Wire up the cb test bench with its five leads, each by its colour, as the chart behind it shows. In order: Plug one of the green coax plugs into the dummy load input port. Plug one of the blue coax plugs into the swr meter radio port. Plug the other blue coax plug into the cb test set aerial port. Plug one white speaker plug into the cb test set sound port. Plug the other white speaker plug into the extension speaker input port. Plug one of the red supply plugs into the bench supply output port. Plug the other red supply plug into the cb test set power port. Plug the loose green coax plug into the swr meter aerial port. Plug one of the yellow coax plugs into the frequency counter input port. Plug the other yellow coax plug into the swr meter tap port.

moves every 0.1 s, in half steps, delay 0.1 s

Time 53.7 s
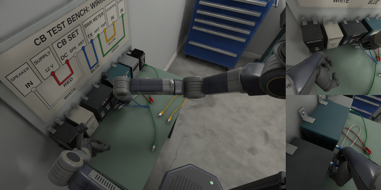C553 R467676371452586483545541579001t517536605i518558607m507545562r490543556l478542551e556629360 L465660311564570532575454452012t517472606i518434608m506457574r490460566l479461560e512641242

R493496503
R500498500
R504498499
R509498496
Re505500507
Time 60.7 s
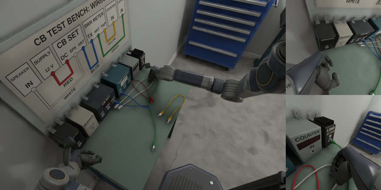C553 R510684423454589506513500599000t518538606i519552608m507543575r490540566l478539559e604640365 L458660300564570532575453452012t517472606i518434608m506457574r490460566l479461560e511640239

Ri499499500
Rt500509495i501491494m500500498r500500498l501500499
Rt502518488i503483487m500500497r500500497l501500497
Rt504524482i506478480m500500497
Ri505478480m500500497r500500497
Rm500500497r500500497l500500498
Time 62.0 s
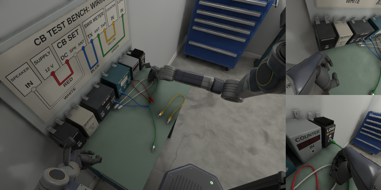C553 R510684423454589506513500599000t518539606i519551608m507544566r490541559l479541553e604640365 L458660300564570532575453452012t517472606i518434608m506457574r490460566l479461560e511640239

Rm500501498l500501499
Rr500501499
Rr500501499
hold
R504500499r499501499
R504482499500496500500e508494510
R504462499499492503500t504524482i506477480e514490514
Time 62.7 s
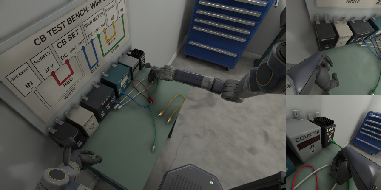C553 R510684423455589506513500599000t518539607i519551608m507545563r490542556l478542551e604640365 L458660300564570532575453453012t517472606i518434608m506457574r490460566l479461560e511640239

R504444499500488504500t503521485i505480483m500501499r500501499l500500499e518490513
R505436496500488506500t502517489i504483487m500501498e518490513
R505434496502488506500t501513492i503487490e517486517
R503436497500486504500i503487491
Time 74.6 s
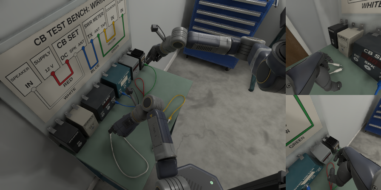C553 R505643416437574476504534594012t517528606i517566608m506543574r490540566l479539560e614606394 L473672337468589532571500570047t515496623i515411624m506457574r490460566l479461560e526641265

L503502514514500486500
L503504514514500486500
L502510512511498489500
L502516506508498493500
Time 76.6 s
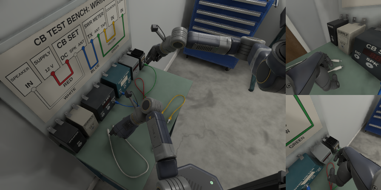C553 R505643416437574476504534594012t517528606i517566608m506543574r490540566l479539560e614606394 L473678338469589533571499571016t516476606i518435607m506456574r490460566l479461560e527641265

L501498497t501497499i501505499m500500499r500499500
Lt501489496i502512495m500500497r500500497l500500498
L497500499t500498499i500502499m500500499r500500499l500500499
L487508499500502500500t500501501i499496501m500500501l499500500
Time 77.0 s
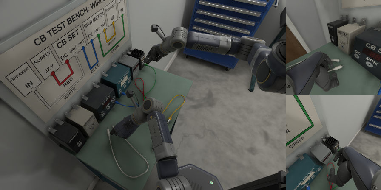C553 R505643416437574476504534594012t517528606i517566608m506543574r490540566l479539560e614606394 L473678338467589532571500571007t518470605i518439606m506457573r490460566l479461560e527641265

L475514501r500500501l500500501
L477516502r500500501
L486516503
L497516503
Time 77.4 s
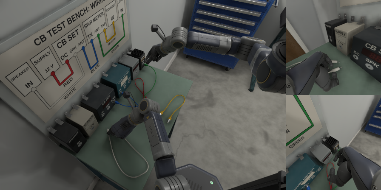C553 R505643416437574476504534594012t517528606i517566608m506543574r490540566l479539560e614606394 L469680338468589532571500570009t518470606i518436607m506457574r490460566l479461559e525640266

L506514504
L511512506
L511510506
L508506503
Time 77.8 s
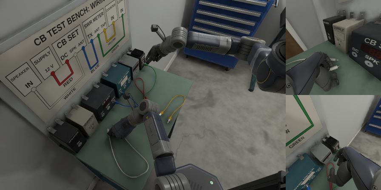C553 R505643416437574476504534594012t517528606i517566608m506543574r490540566l479539560e614606394 L470684340468589532571500570010t518471606i518435607m506457574r490460566l479461560e526639267

hold
Li500500501
Lt499502501
Lt499497501i500503501
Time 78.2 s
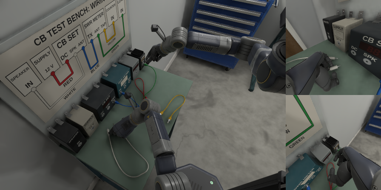C553 R505643416437574476504534594012t517528606i517566608m506543574r490540566l479539560e614606394 L470684341468589532571500570009t518470606i518435607m506457574r490460566l479461560e526639268

L501502497t499496501i500504501
Li501505500
L500502496t500497500i501505500
Li501505500
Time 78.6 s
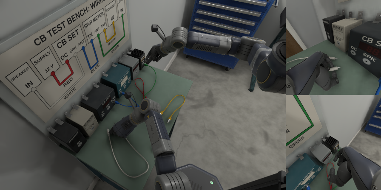C553 R505643416437574476504534594012t517528606i517566608m506543574r490540566l479539560e614606394 L471684341468589532571500570006t518468606i518438608m506457574r490460566l479461560e526639268

Lt500498500i500505500
Lt500498500i500503500
Lt500493496i501508495m500500499r500500499l500500499
L500500496t502484490i504515489m500500497r500500497l500500497
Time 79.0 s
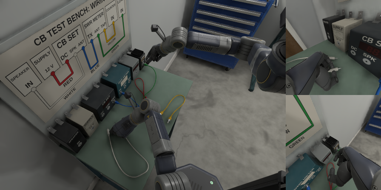C553 R505643416437574476504534594012t517528606i517566608m506543574r490540566l479539560e614606394 L471684341468589532571500570001t518466607i518443608m506457574r490460566l479461560e526639268

L500490496t503478484i505521483
L500478496t502482488i504517488m500500497r500500497l501499497
L501472497t501485492i503515491m500500497r500500497l501499498
L501472497t500490495i502511494m500500497r500500497l501499498
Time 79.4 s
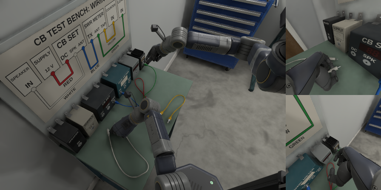C553 R505643416437574476504534594012t517528606i517566608m506543574r490540566l479539560e614606394 L471682341468589532571500570000t519464605i519444607m507457571r490460563l479460557e526639268

L501472497t500491495m500500497r500500497l500500498
L501476497i501511494m500500497r500500497l500500498e490496502
L501484497
Lt502489494m500500497r500499498l500499498
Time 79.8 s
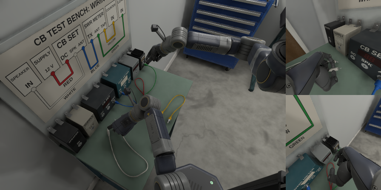C553 R505643416437574476504534594012t517528606i517566608m506543574r490540566l479539560e614606394 L471677341468589532571500570000t517465606i523445607m507456568r491460559l479460554e525639268

hold
hold
Lm500499498r499499499l500499499
hold
L504504500500502500500
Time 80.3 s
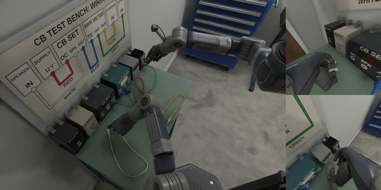C553 R505643416437574476504534594012t517528606i517566608m506543574r490540566l479539560e614606394 L471676341468589532571500570000t517465606i523446607m507456564r490459557l478458552e524639268

L511512502500504500500t503489493m500499499r500499499l500500499
L512520504502506499500
L508524505502506499500
L503520503
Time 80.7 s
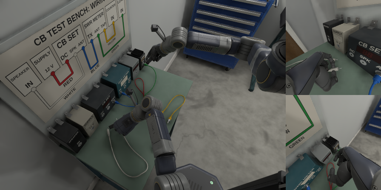C553 R505643416437574476504534594012t517528606i517566608m506543574r490540566l479539560e614606394 L472679342469589533573500568000t517465606i523445607m507455563r490458556l478458551e525639267

hold
Lt504488493r500499500
hold
hold
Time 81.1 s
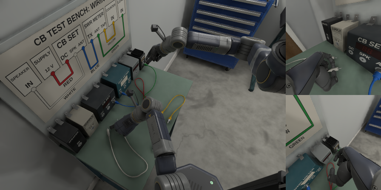C553 R505643416437574476504534594012t517528606i517566608m506543574r490540566l479539560e614606394 L473681343469589534574500567000t518465606i523445607m507455563r490458556l478458551e525639267

hold
hold
hold
hold
L501504497
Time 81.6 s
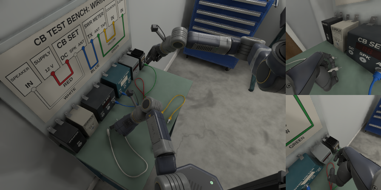C553 R505643416437574476504534594012t517528606i517566608m506543574r490540566l479539560e614606394 L473681343469589534574500567000t519465606i523445608m507455563r490457556l478458551e525639267

L501510497t502491495
L501514497t501497499i499503499
L501514497t500501500i500499500
Lt500502500i500498500
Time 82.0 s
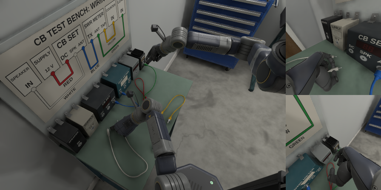C553 R505643416437574476504534594012t517528606i517566608m506543574r490540566l479539560e614606394 L473684343469589534574500567001t519466607i523445608m507455563r490457556l478458551e525639267

L500504496t500503500i501497500
Lt500504500i501496500
Lt499504500i499494500m500501503r500501502l500501502
L503500497t499504501
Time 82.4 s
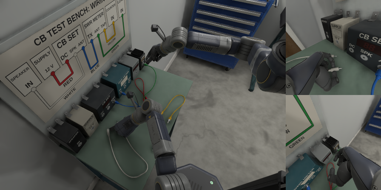C553 R505643416437574476504534594012t517528606i517566608m506543574r490540566l479539560e614606394 L473684342469589534574500567005t519468606i523441608m507455563r490457556l478458551e526639267

L504500494t499504501
Lm500500501r500500501
Lt498503501r500500501
L501500497
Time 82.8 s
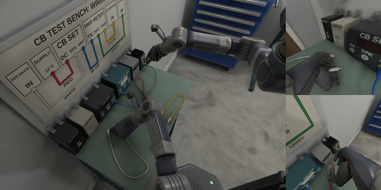C553 R505643416437574476504534594012t517528606i517566608m506543574r490540566l479539560e614606394 L473684342470589534574500567010t519471606i522437608m507456566r490458558l478459553e526640267

hold
Lt498501501i500501500
Lt498498501i498502500m500501509r500502507l501502507
L501500497t499496501i497505500
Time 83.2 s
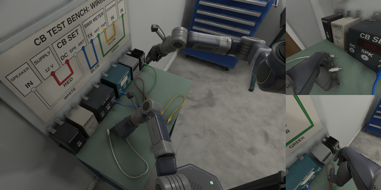C553 R505643416437574476504534594012t517528606i517566608m506543574r490540566l479539560e614606394 L473684342470589534574500567010t519472606i522438608m507456566r490458559l478459553e526640267

L501498497i497505500
Lt499496500i498505500
Lt499496500i500505500
Li500501500
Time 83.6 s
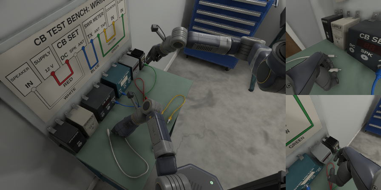C553 R505643416437574476504534594012t517528606i517566608m506543574r490540566l479539560e614606394 L473684342470589534574500567003t518468607i518443608m507457574r490460566l479461560e526640267

Lt501492496i502508495m500500498r500499499l500500499
Lt502484490i504516489m500500497r500500497l501500497
Lt502481487i504519486
L501488497t501485491i503515491m500500497r500500497
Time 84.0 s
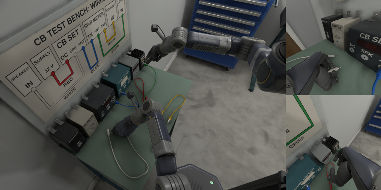C553 R505643416437574476504534594012t517528606i517566608m506543574r490540566l479539560e614606394 L473684342470589534574500567000t519465606i519445607m507457572r490460564l479461558e526640267

L501476497t500489494i503512493m500500497r500500497l501499497
L499470498t500490495i502511494m500500497
L499470498m500500497r500500497
L501472497m500500497r500500497l500500498
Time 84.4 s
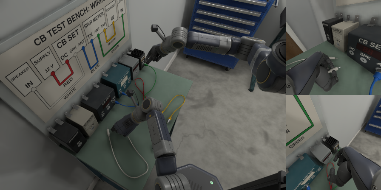C553 R505643416437574476504534594012t517528606i517566608m506543574r490540566l479539560e614606394 L473680342470589534574500567000t519465606i520445607m507456569r491460561l480460555e525640267

L501476497
L501486497m500500497r500499498l500500498
hold
hold
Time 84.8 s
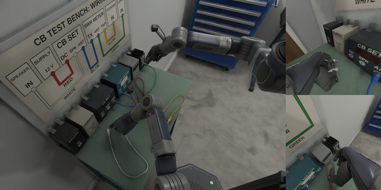C553 R505643416437574476504534594012t517528606i517566608m506543574r490540566l479539560e614606394 L473676342470589534574500567000t518465606i522445608m507456565r491460558l479460552e525639267

Lm500499498r499499499l500499499 B500496500
L501498497 B500486500
B500474500
Lm500499499r500499499l500499499 B500469500
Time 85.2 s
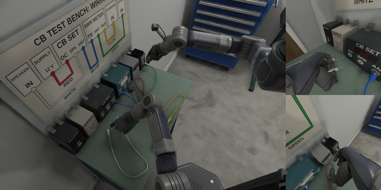C553 R506643418437574476504534594012t517528606i517566608m506543574r490540566l479539560e615606396 L474676344470589534574499567000t518465606i522445608m507455563r490459557l479459552e526639269

B500475500
B500488500
L496498489500500500500
hold
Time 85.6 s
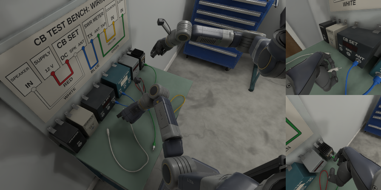C553 R512644429437573476504535594012t517528606i517566608m506543574r490540566l479539560e620606405 L480676355469589533574501567000t518465606i522445608m507455562r490458556l478458551e531639278

hold
hold
Lt502489494r500499499
hold
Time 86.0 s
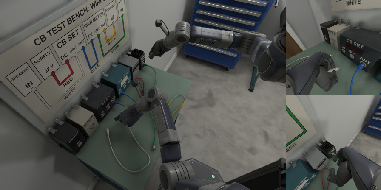C553 R510643426437574476504534594012t517528606i517566608m506543574r490540566l479539560e620606405 L478676352469589534574500567000t518465606i522445608m507455562r490458556l478458551e531639277

hold
hold
hold
R501498497 L501498497
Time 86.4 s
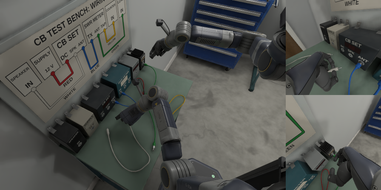C553 R511643427437574476504534594012t517528606i517566608m506543574r490540566l479539560e620606405 L479676353469589533574500567000t518465606i522445608m507455562r490457555l478458551e531639278

hold
R504502499
R503510486498500501500 L499494498502496495500
R502522471494500500500 L497490497505490490500t503489494
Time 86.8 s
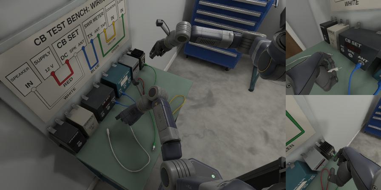C553 R511644427437574476504534594012t517528606i517566608m506543574r490540566l479539560e620606405 L479676353470589533574500568000t518465606i522445608m507455562r490457555l478458551e531639278

R503536458491500499500 L497488497504484483500
R506550448489500500500 L499490498507480478500
R507552446487500501500e507532480 L499494498510478477500
R506550448489500500500e508526482 L499496496510478477500
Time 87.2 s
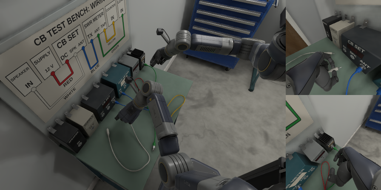C553 R512653417437572470504541591012t517528606i517566608m506543574r490540566l479539560e621612401 L478674353478591534564487576000t519465606i522445608m507455562r490457555l478458551e529637282

R506538459492500501500e505520485 L497498497512478476500
R503526469494500500500 L493498498515478477500
R502512484 L489502500515478477500
R502502493 L486504503516478479500
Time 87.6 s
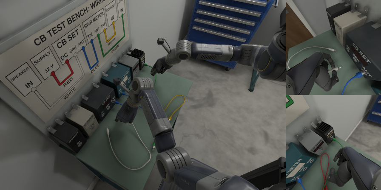C553 R513660410437570466504547588012t517528606i517566608m506543574r490540566l479539560e623617398 L478674353487590541546469583000t520465606i522445608m507455562r490457555l478458551e528634285

L479506508516480481500
L472508511517482483500
L470508511514486486500
L474506510510492492500
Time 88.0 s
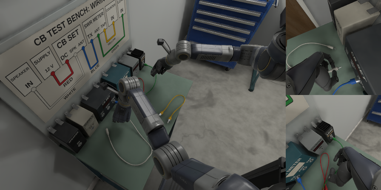C553 R513661409437570466504547588012t517528606i517566608m506543574r490540566l479539560e623617398 L472675356493586550529454584000t520465606i522445608m507455562r490457555l478458551e525630288

L485502506505496496500
L496500500
hold
hold
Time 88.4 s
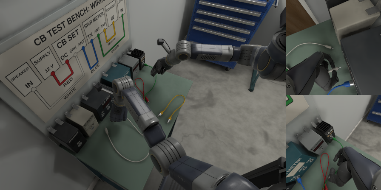C553 R513661410437570466504547588012t517528606i517566608m506543574r490540566l479539560e623617398 L470676358494585552525451583000t520465606i522445608m507455562r490457555l478458551e523628289

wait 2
R502498499
Lt503489494i500512492
hold
Li500511493
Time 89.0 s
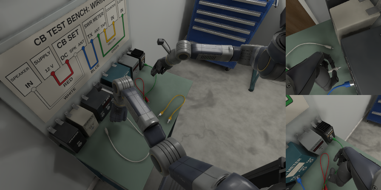C553 R513660410437570466504547588012t517528606i517566608m506543574r490540566l479539560e623617398 L470676358494585552525451583000t520465606i521445608m507455562r490457555l478458551e523628289

Li502509495
hold
Lt500490495i501511493
hold
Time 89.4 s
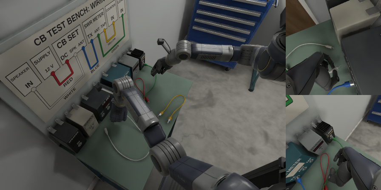C553 R513660410437570466504547588012t517528606i517566608m506543574r490540566l479539560e623617398 L470676358494585552525451583000t522465606i520445608m507455562r490457555l478458551e523628289

hold
hold
hold
hold
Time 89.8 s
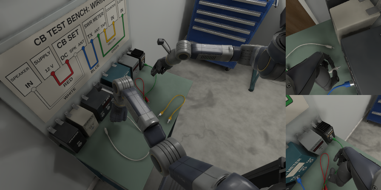C553 R513660410437570466504547588012t517528606i517566608m506543574r490540566l479539560e623617398 L470676358494585552525451583000t521465606i521445608m507455562r490457555l478458551e523628289

hold
L503498497500512500500
L504498494501524497500
L503500492501528497500
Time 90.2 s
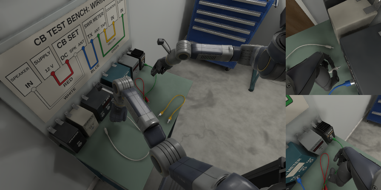C553 R513660410437570466504547588012t517528606i517566608m506543574r490540566l479539560e623617398 L470676358498585552530451582000t521465606i521445608m507455562r490457555l478458551e523628289

L502500493499526498500
L502500495499516498500
hold
hold
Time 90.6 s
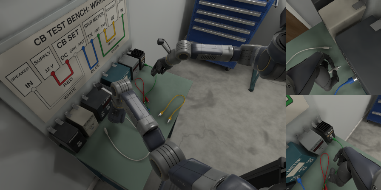C553 R513660410437570466504547588012t517528606i517566608m506543574r490540566l479539560e623617398 L471676357507585552541450576000t521465606i521445608m507455562r490457555l478458551e522630287

hold
L501498497
hold
L496498501
L488498507
L480500510
L480500510
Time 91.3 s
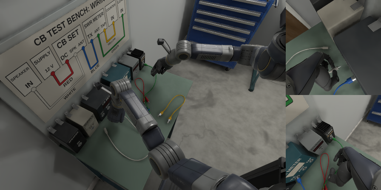C553 R513660410437570466504547588012t517528606i517566608m506543574r490540566l479539560e623617398 L469676358507585552541450577000t521465606i521445608m507455562r490457555l478458551e521628288

L483500506
L489498504t500490496i501512492
L492498501
L491498504
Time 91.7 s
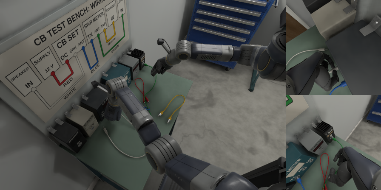C553 R513661410437570466504547588012t517528606i517566608m506543574r490540566l479539560e623617398 L466677360507585552541450577000t521465606i520445608m507455562r490457555l478458551e519624290

L490498502t501489495
Lt502486493i503514490
L496498500t502484491i504516488
Lt502481489i504518486
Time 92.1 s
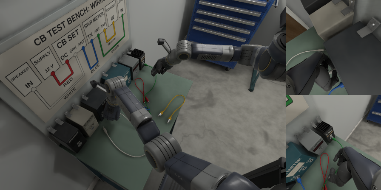C553 R513660410437570466504547588012t517528606i517566608m506543574r490540566l479539560e623617398 L464677360507585552541450577000t520465606i519446608m507455562r490457555l478458551e518623291

Lt503479487i505520484
Lt503477486i506521482
hold
hold
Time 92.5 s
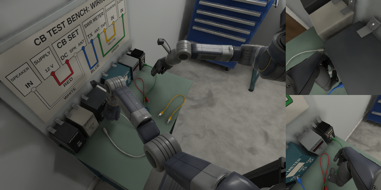C553 R513660410437570466504547588012t517528606i517566608m506543574r490540566l479539560e623617398 L465677361507585552541450577000t519465606i519445608m507455562r490457555l478458551e518623291

Lt503478486
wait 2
L496496500
L494494500
L492494501
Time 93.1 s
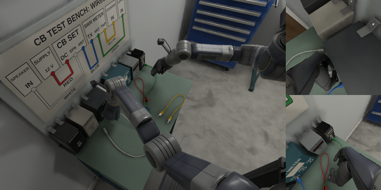C553 R513660410437570466504547588012t517528606i517566608m506543574r490540566l479539560e623617398 L464677361507585552541450577000t519464606i519445608m507455562r490457555l478458551e518623291

L489494504
L486494508
L484494508
L482492509i506522481
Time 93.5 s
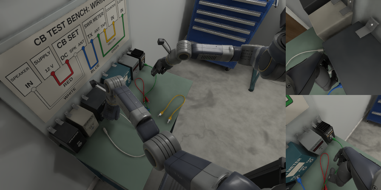C553 R513660410437570466504547588012t517528606i517566608m506543574r490540566l479539560e623617398 L464677361508586551540450577000t518464606i519445608m507455562r490457555l478458551e517621292

L482492509
L482494509
L486494508
L489492504
